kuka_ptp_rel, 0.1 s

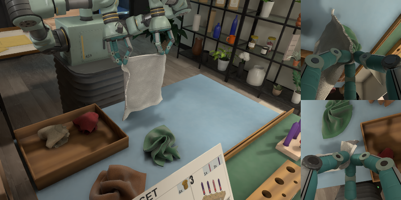R joints 129 25 -94 106 -112 107 0, 483 -77 339, 42 0 -91, -63 -72 -30, 1, tips 0 -11 145, 4 5 143, -7 3 143. L joints 123 33 -87 105 -118 120 92, 484 140 339, 34 0 -94, 47 86 17, 6, tips 0 12 144, 10 -2 143, -8 -6 144. Torso joints 285. Base. Camera 1194 -527 712, -64 55 -54, 62 78 6

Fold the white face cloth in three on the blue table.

R: GRIP(0.0)
L: GRIP(0.0)
